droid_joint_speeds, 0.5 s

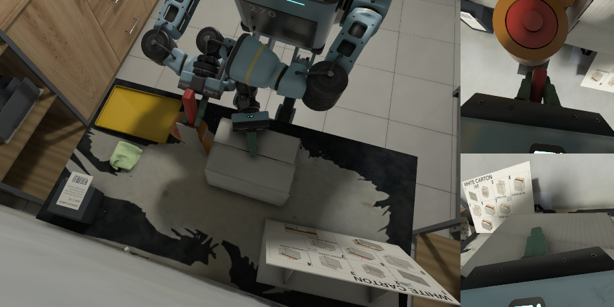R joints 91 14 -94 106 -11 -65 87, 542 103 917, 84 47 -26, 49 -87 -1, 0. L joints 112 -1 -88 96 26 -102 -86, 568 -73 1031, 87 9 -49, -11 99 0, 22. Torso joints 410. Base. Camera 883 200 1727, -35 -18 -92, -41 91 -2

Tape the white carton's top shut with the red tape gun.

[-0.01, -0.01, -0.01, -0.01, -0.01, 0.00, 0.00, 1.00, 0.07, 0.08, 0.04, 0.09, 0.08, -0.03, -0.02, 1.00, 0.003, 0.000, 0.000, 0.000]
